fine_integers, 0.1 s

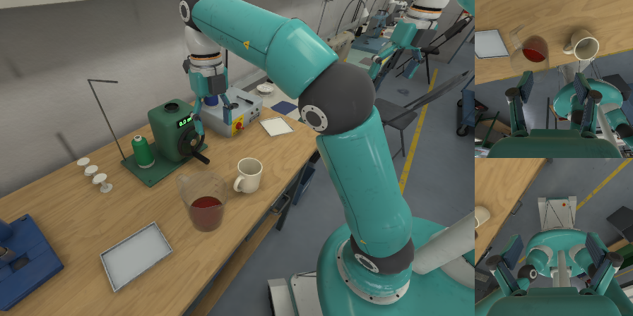R 437 34 351, 0 0 -100, 0 -100 0, 96. L 343 522 277, -12 -7 -99, 45 -89 1, 66. Camera -94 527 589, 71 -11 -70, -11 -99 4
43686,3421,35115,-31406,10,7,9599,34306,52174,27696,30127,7202,-2016,6568

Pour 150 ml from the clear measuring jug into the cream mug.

43698,3428,35106,-31413,11,2,9600,33194,55230,25273,29395,9249,-2571,5973
